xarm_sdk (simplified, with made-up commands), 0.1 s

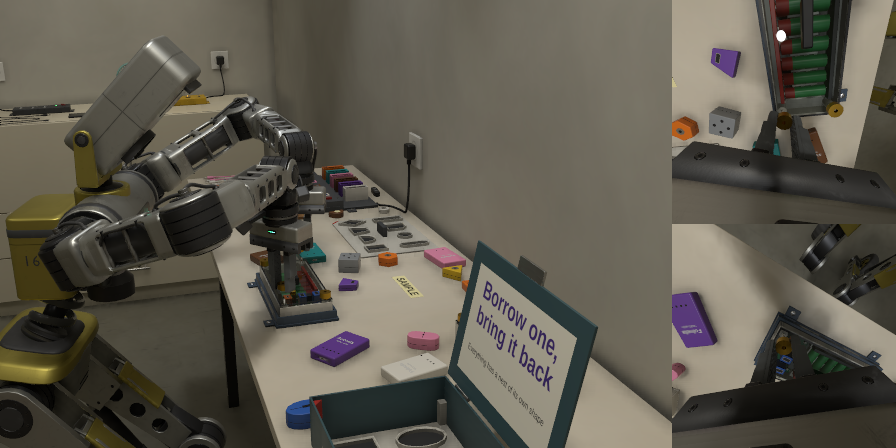R 384 -100 878, 0 0 -100, -82 57 0, 20. L 404 120 878, 0 0 -100, -100 7 0, 20. Base. Camera 501 -1475 1430, -1 95 -30, 100 0 -3
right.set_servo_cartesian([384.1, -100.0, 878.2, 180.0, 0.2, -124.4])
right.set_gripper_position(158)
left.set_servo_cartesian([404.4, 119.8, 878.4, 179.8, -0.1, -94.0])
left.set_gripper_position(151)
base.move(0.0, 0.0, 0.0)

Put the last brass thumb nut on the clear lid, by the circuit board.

right.set_servo_cartesian([384.1, -100.1, 876.8, 180.0, 0.1, -125.2])
right.set_gripper_position(0)
left.set_servo_cartesian([404.9, 120.3, 877.4, 179.8, -0.1, -92.7])
left.set_gripper_position(0)
